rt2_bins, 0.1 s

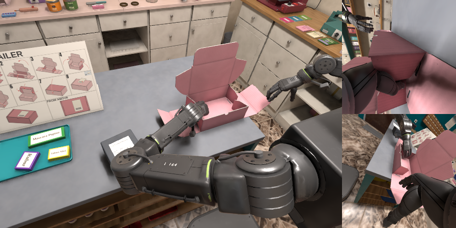R 394 -277 101, -4 -5 -100, 41 91 -6, 81, tips 12 -10 103, 18 89 104, 3 89 105, -10 90 102, -23 88 86. L 508 78 22, 67 0 -74, 0 100 0, 0, tips 13 -34 103, 18 -45 105, 3 -42 105, -11 -39 102, -23 -39 92. Base. Camera 3 441 685, 60 -28 -75, -37 -93 5

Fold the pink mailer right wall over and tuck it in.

0 122 117 120 128 129 122 0 128 128 128 128 128 128 128 128 128 128 128 128 128 128 128 128 128 128 128 128 128 255 128 128 128 128 128 128 128 128 128 128 128 128 128 128 128 128 128 128
